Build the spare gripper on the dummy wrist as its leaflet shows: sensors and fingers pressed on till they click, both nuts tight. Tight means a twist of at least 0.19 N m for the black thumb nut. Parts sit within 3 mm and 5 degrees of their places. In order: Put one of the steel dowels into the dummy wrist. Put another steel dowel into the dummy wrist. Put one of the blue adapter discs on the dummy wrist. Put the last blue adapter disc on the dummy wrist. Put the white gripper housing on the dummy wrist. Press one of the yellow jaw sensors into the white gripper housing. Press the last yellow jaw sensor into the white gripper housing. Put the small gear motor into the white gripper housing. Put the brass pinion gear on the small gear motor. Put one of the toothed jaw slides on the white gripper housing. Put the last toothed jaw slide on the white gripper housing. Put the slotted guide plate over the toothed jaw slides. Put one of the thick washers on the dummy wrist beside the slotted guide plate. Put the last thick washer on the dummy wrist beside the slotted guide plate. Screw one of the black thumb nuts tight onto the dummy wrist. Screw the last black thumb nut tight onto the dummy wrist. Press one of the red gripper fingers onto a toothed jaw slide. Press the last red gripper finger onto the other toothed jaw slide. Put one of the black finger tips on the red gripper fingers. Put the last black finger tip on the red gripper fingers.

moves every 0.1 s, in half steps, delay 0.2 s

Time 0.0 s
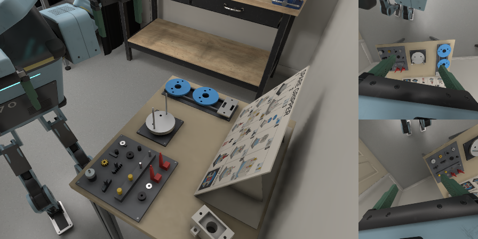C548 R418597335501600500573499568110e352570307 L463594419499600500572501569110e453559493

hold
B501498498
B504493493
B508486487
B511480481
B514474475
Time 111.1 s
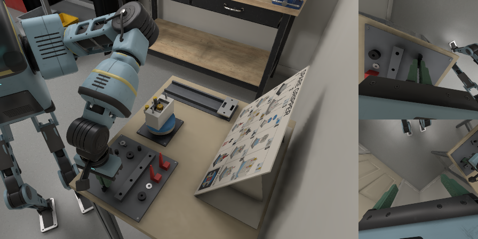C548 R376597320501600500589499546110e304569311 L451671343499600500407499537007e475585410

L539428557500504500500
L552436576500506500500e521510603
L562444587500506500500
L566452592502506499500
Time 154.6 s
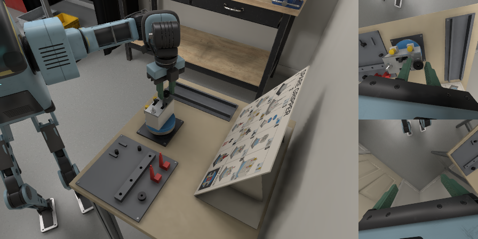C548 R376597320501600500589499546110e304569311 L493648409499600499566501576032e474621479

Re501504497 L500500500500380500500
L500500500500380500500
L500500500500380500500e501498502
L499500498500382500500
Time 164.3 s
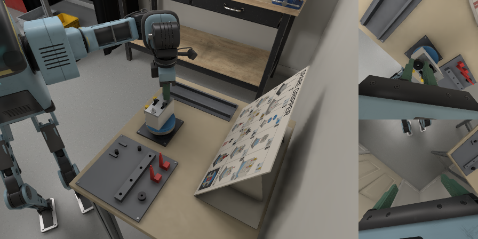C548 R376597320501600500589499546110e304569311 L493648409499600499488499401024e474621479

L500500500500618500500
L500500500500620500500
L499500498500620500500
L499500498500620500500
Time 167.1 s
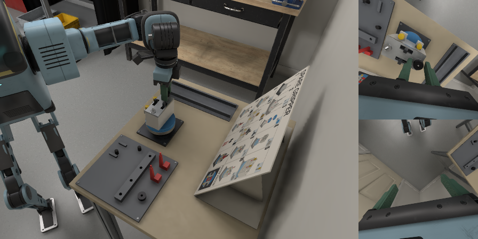C548 R376597320501600500589499546110e304569311 L493648409499600500504500600032e474621479

Re501500502 L500500500498380501500e497494503
Re503506497 L500500500500380500500
L498500501500382500500
L500500500500382500500
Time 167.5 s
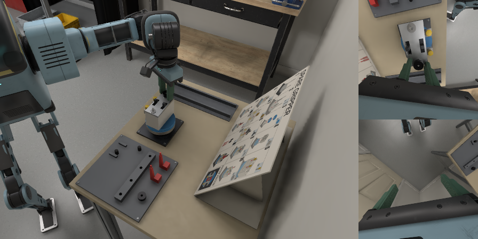C548 R376597320501600500589499546110e304569311 L493649409499600499425500566032e473621479

L500502500500380500500
L500500500500380500500
L500500500500380500500
L500500500500380500500
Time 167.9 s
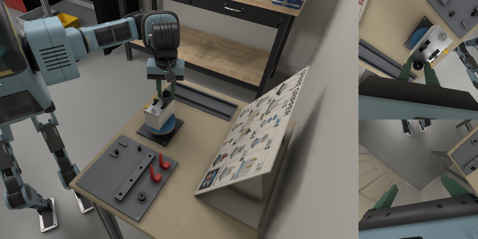C548 R376597320501600500589499546110e304570311 L493649409499600499401499484032e473621479

Re498500501 L500500500500380500500e499494503
L500500500500382500500
L500500500500380500500
L499498498500380500500
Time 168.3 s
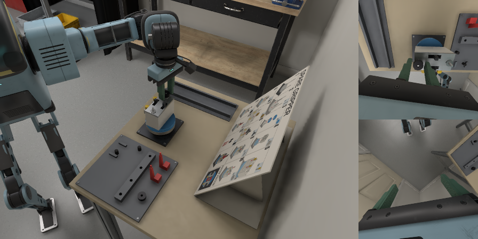C548 R376597320501600500589499546110e304570311 L493649409499600500450499413032e473620479

L500500500500380500500
L500500500500380500500
L500500500500382500500e498496501
L500500500500382500500
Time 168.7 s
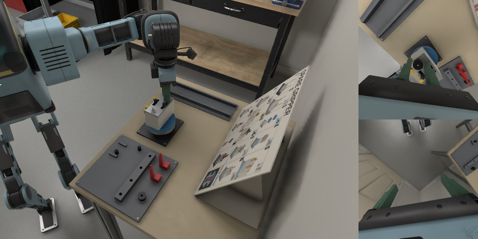C548 R376597320501600500589499546110e304570311 L493649409499600499536500407032e474621479

L500500500500380500500
L500502500500388500500
L500500500500430500500
L500500500500474500500
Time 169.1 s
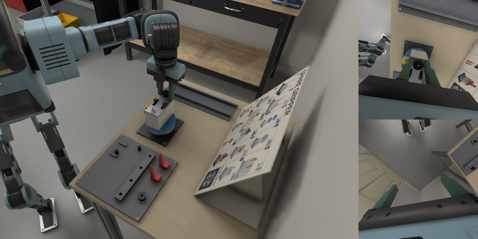C548 R376597320501600500589499546110e304569311 L493649409499600500595500468032e474621479

hold
hold
L500500500500550500482
Re501500502 L500500500500598500500e499494503
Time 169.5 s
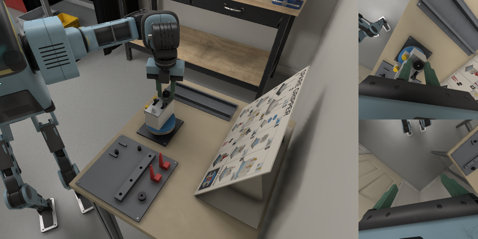C548 R376597320501600500589499546110e304569311 L493649409499600500599500488032e474621479

L500500500500618500500
L500500500500620500500
L500500500500620500500
L500500500500620500500
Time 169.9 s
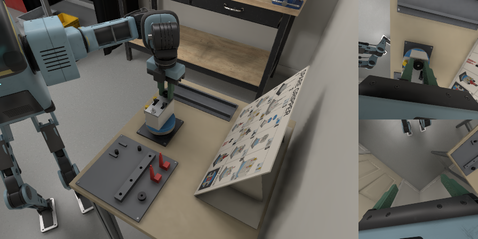C548 R376597320501600500589499546110e304569311 L493649409499600499570500428024e473620479

L500500500500620500500
Re500502500 L500500500500620500500e500496500
L500500500500620500500
L500500500500620500500
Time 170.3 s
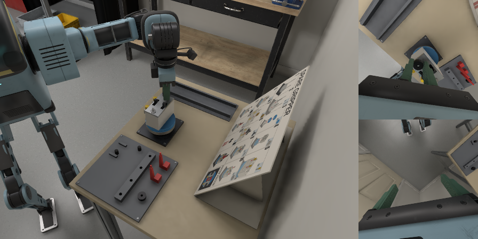C548 R376597320501600500589499546110e304569311 L493649409499600499488499401024e473621479

L500500500500620500500
L500500500500620500500
L500500500500620500500
L499500498500620500500e502498499
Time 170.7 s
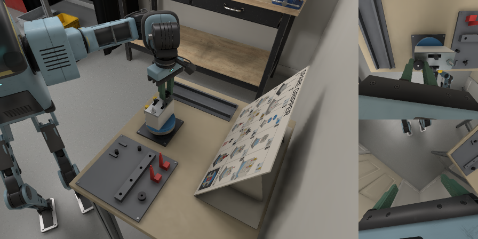C548 R376597320501600500589499546110e304569311 L493649409499600499416499446024e473621479

L499500498500620500500
L499500498500620500500
L500500500500620500500
Re501500502 L500500500500620500500e499496503
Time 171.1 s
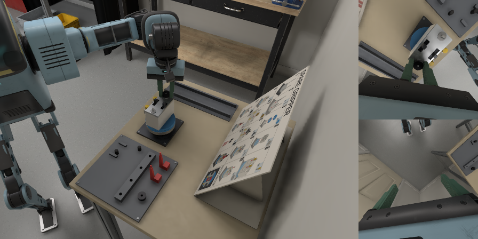C548 R376597320501600500589499546110e304569311 L493649409499600500405499531024e474621479

L500500500500620500500
L499500498500620500500
L499500498500620500500
L499500498498620501500
